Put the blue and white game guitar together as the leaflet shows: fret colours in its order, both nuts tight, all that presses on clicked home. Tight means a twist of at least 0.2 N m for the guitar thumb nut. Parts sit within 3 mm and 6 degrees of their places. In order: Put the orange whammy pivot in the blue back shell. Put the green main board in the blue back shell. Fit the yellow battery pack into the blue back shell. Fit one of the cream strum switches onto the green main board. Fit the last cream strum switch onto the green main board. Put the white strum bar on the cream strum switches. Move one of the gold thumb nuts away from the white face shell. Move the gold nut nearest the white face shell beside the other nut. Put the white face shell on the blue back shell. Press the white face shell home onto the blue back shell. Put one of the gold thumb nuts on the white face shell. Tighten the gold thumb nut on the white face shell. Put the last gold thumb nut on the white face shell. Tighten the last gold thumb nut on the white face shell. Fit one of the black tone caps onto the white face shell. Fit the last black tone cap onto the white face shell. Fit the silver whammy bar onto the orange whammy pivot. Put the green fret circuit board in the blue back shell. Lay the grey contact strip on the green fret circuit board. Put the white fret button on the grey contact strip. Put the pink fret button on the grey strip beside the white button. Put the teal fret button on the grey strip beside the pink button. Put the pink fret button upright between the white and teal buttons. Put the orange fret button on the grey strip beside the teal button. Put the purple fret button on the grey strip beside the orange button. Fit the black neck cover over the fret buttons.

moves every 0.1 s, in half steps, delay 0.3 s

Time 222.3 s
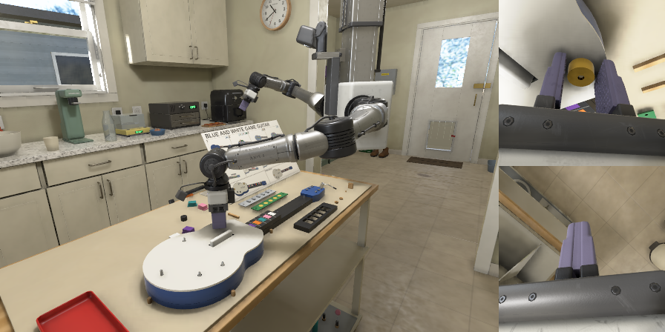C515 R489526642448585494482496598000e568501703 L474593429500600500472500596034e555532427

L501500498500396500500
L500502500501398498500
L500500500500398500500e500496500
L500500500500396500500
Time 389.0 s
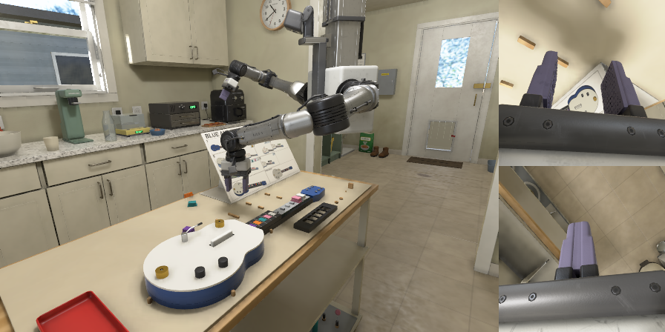C515 R463511631450585486466496594000e531486705 L477587479501600500401501517050e549518441

L397512499499478502500
L409508499499480502500
L420506500499482502500
L430508505497482501500
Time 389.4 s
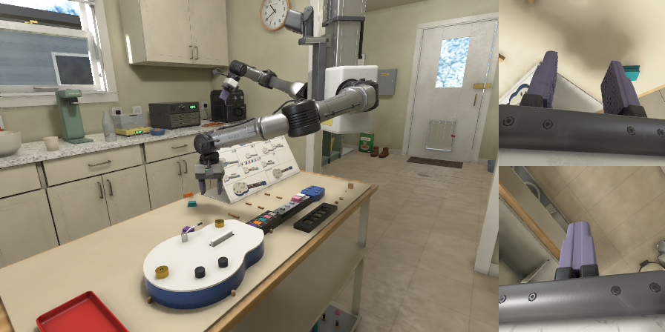C515 R463511632450585486466496594000e531486705 L457589480501600501400501502050e533522458

L445508524497484501500
L462508539499486502500
L491506536499490502500
L510502525
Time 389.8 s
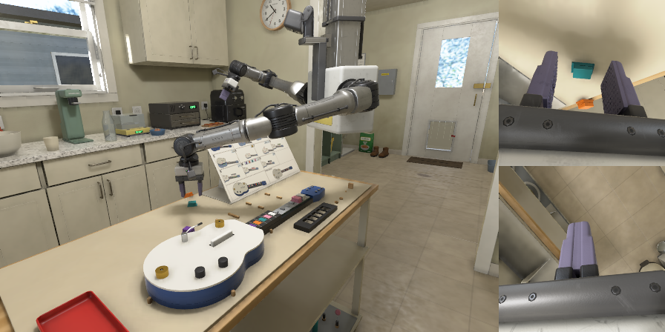C515 R463511632450585486466496594000e531486705 L441590483500600501401501487050e522526480

L512500508497500501500
hold
hold
hold
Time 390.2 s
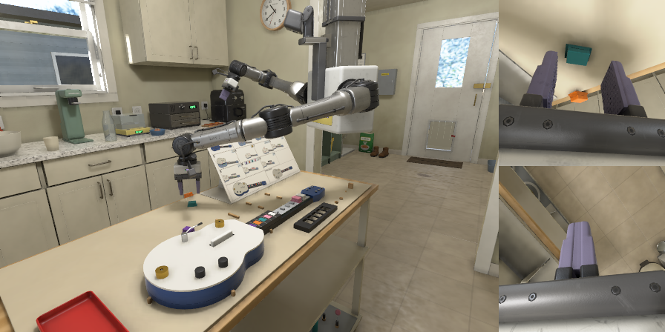C515 R463511631450585486466496594000e531486705 L442591488500600500401500484050e521526481

L501512503
L500524509
L498540517
L495548518
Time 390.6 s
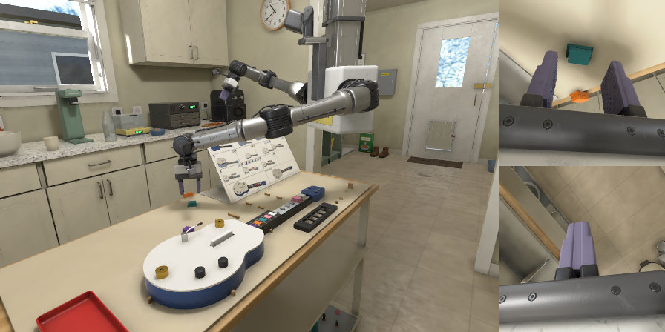C515 R463511631450585486466496594000e531486705 L442593488500600500401500484050e521527481

L498546513500498500500
L500534504
L500522500500500500500
L498512499
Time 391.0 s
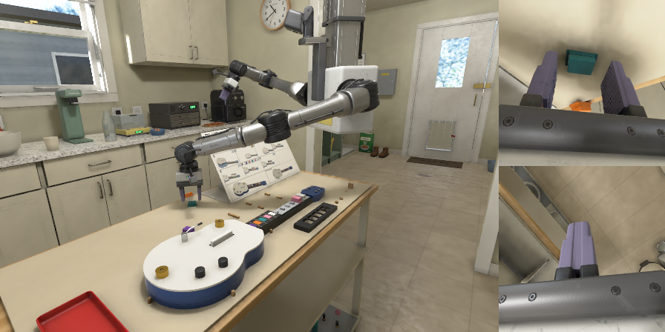C515 R463511632450585486466496594000e531486705 L442602492500600500401500483050e520533488

L499506502
hold
hold
hold
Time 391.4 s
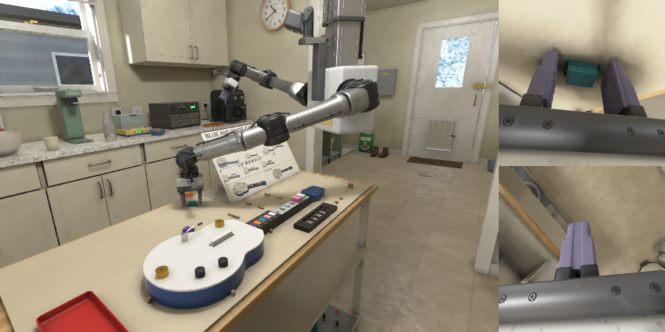C515 R463511632450585486466496594000e531486705 L441604492500600500401500484050e520535492

L500500500500500500460
L500500500500500500460
L500500500500500500460
L500500500500500500460
L500500500500500500461
hold
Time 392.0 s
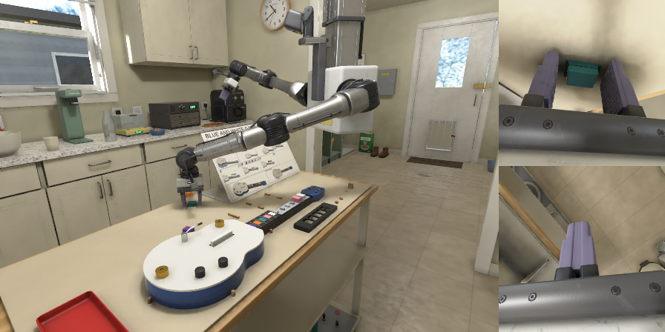C515 R463511632450585486466496594000e531486705 L441604492500600500401500484039e520535492

L500498500
L500490500500498500500
L500474500500494500500
L504448496500476500500e505460446
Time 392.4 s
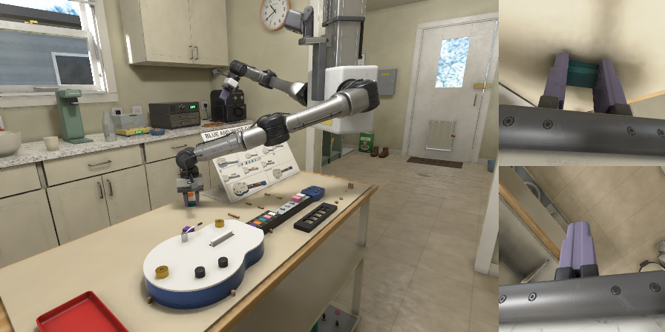C515 R463511632450585486466496594000e531486705 L442604492500600500401500484029e520535492

L514426489500456500500
L538426479501444498500
L562438471503440499500
L583466464503438499500
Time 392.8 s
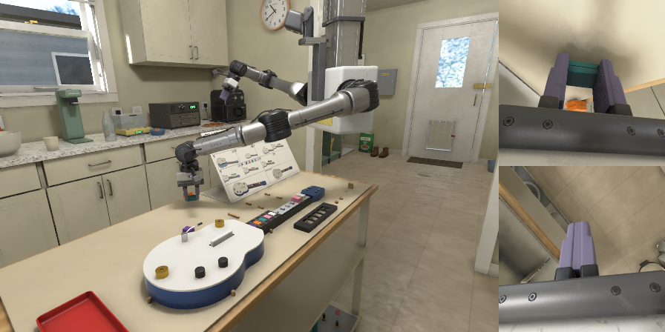C515 R463511632450585486466496594000e531486705 L443594491500600499406499466029e521527481

L595490458501436498500e571478395
L599504456501436498500e577484405
L601510455501434498500e576490415
L604512458501434498500
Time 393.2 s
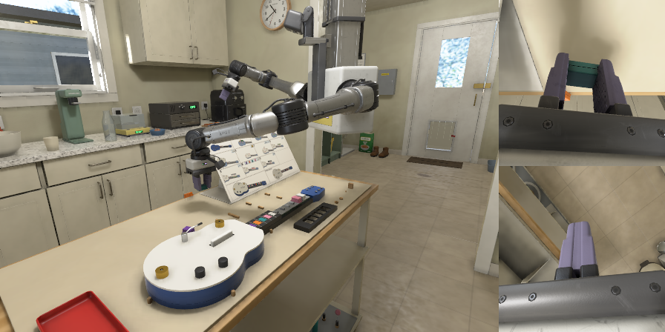C515 R463511631450585486466496594000e531486705 L459586483500600500431500428029e534520457

L605512466501434498500
L605512475500434500500
L607512483500434500500
L611512493503434499500e582498454
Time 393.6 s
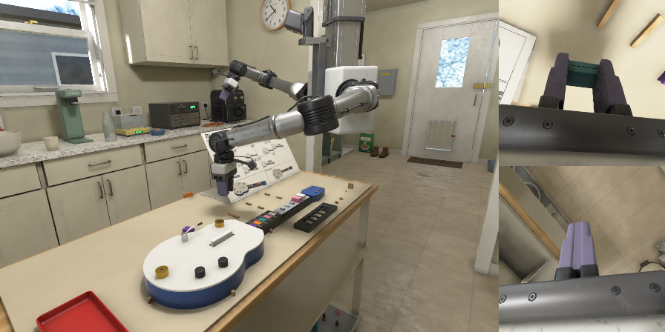C515 R463511632450585486466496594000e531486705 L481588475500600500474500404029e551518439

L612512501503432499500
L609510506501434498500
L610512509501434498500
L606512509500436500500
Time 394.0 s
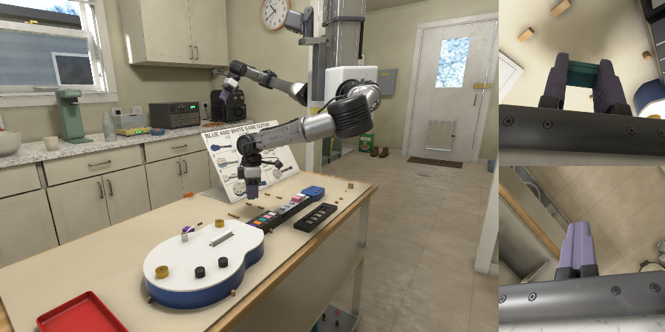C515 R463511632450585486466496594000e531486705 L508590473499600500529500404029e569518429

L601510509500440500500
L579508508501452498500
L549506505501470498500e532498494
L521502502500484500500e513494497
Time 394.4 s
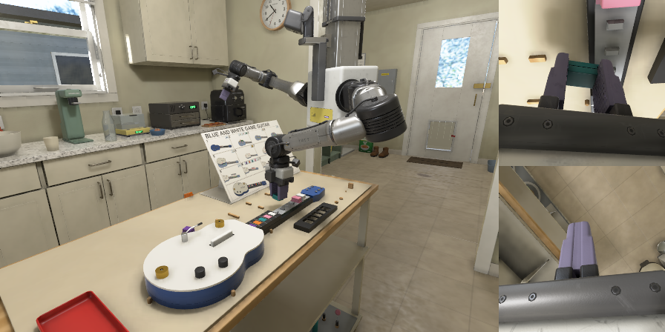C515 R463511632450585486466496594000e531486705 L530593475499600500569501427029e587520423

L507500499500494500500
hold
L500500500
hold
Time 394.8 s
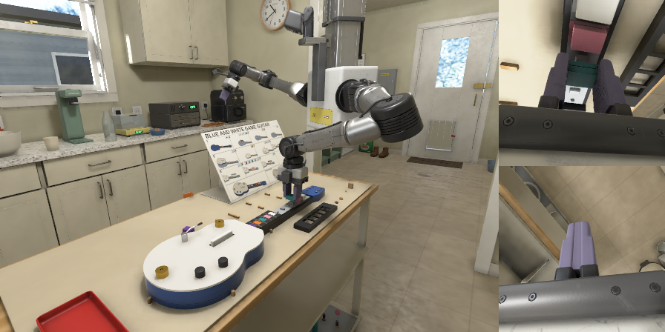C515 R463511632450585486466496594000e531486705 L535593475499600500576500435029e591519422

hold
L498508499496500503500
L499516502492500507500
L499520502493500505500
L500518500496500504500
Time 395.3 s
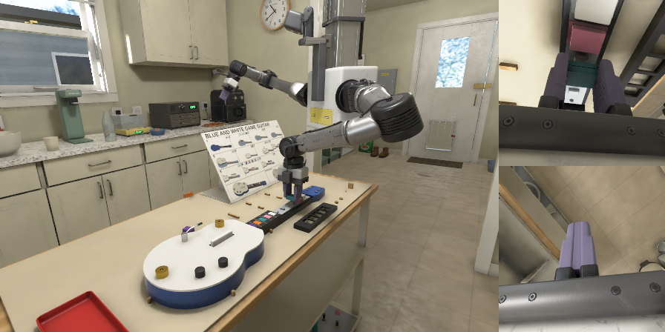C515 R463511631450585486466496594000e531486705 L535594475498600498576500435029e591520422

L500520500
L502524501
hold
hold
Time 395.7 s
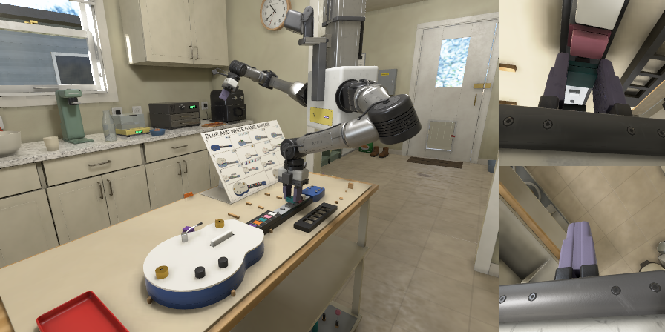C515 R463511631450585486466496594000e531486705 L535595475496600495576500435029e590521423

L503520504498500499500
L503520504
L503518504
L503512504
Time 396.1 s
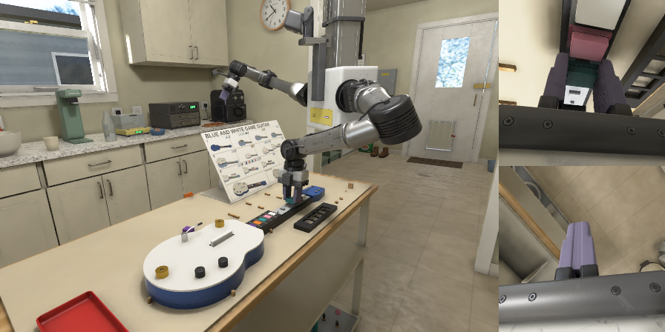C515 R463511631450585486466496594000e531486705 L534596475496600496576500435030e590521423

L503506504
L503496504
L503486504
L502482501
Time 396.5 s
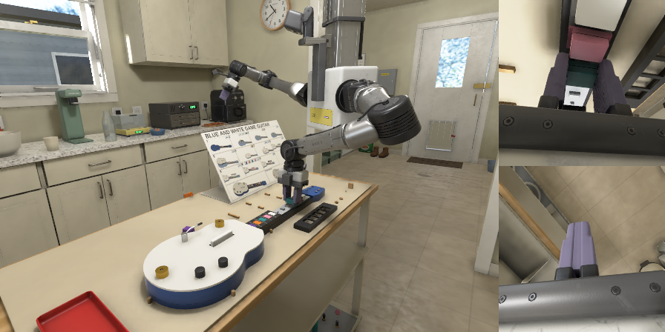C515 R463511631450585486466496594000e531486705 L535596475496600495576500435030e590521423

L502486501
L502492501
hold
hold
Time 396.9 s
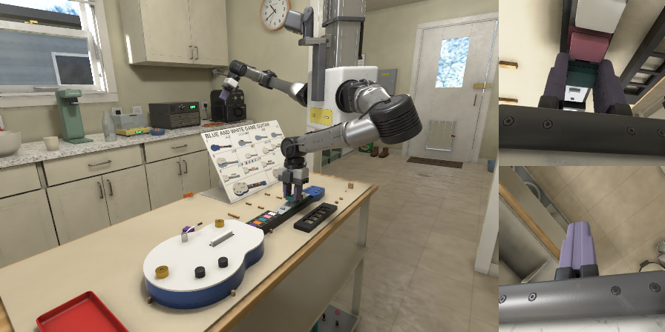C515 R463511631450585486466496594000e531486705 L535593475496600495576500435030e591520422

hold
hold
L498500499
L498506499
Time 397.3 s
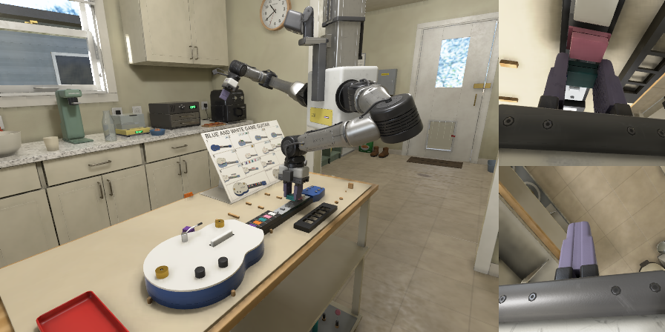C515 R463511632450585486466496594000e531486705 L535593475496600495576500435029e591520422

L498514499
L498518499
L498518499
L500516500
L501514498
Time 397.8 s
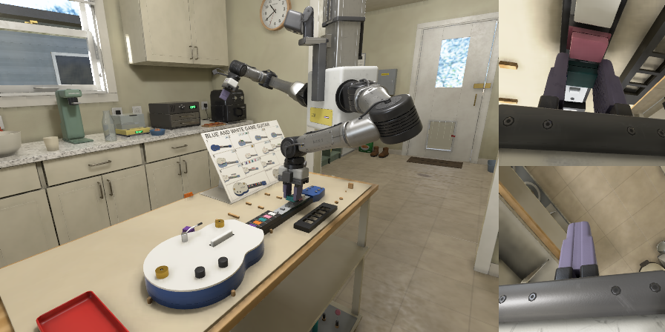C515 R463511632450585486466496594000e531486705 L535595475496600495576500435029e590521423

L501516498499500502500
hold
hold
L501512498
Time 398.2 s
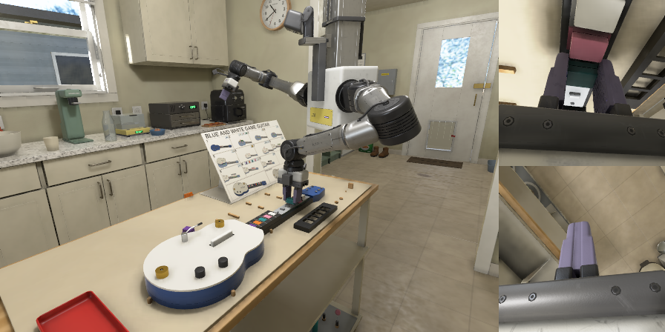C515 R463511631450585486466496594000e531486705 L535596475496600495576500435029e590521423

L501506498
L500496500
L500486500
L500482500
L501486498
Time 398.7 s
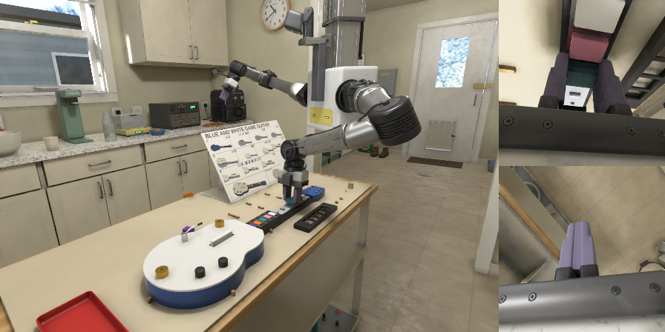C515 R463511632450585486466496594000e531486705 L535596475495600495576500435029e590521423

hold
L500498500
hold
hold
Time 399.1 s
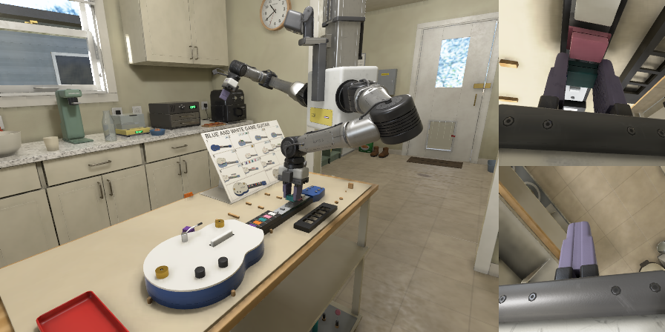C515 R463511632450585486466496594000e531486705 L535593475495600495576500435029e591520422

hold
L501508503
L503516504
L503520504
L502518501
L502514501
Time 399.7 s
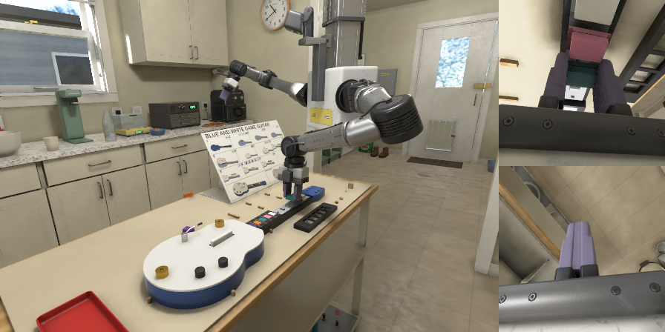C515 R463511631450585486466496594000e531486705 L535594475495600495576500435029e591521422

L502514501
L502516501499500502500
hold
hold
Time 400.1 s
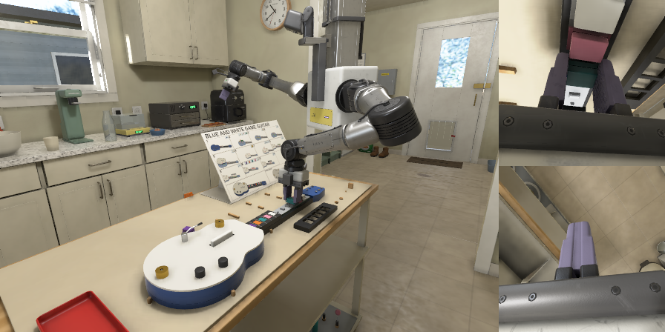C515 R463511631450585486466496594000e531486705 L535596475495600495576500435029e590522423

L502506501e495496502
L502496501
L500482500504500497500
L500470500505502494500
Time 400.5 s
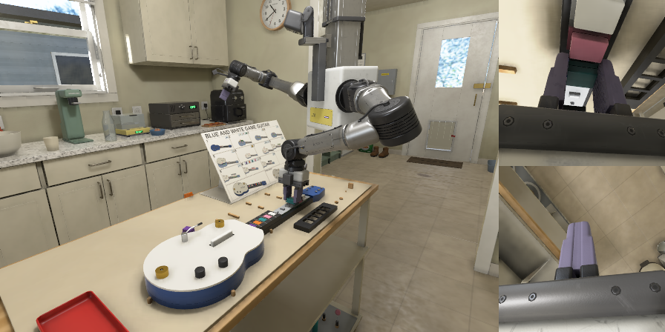C515 R463511631450585486466496594000e531486705 L535596475495600495576500435029e590521423

L499476497506518492500
L499488497508536493500
L498496499504554496500
L498500499501566498500
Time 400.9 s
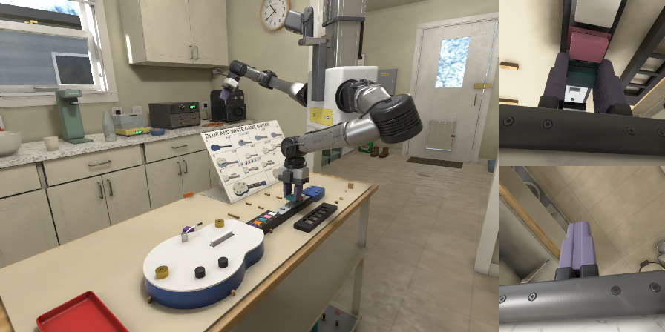C515 R463511632450585486466496594000e531486705 L535592475498600498572500431029e591519422

L498500499500572500500
L498500499500574500500e496492500
L500500500500574500500
L498500499500574500500
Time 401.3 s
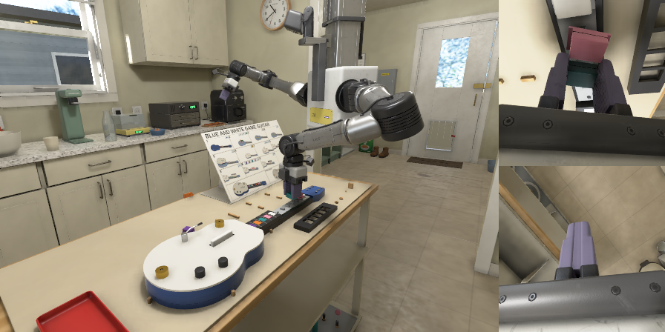C515 R463511632450585486466496594000e531486705 L535591475500600500539500408029e591519422

L498500499500574500500
L499500497500574500500
L501500498500574500500e498492499
L500500500500574500500
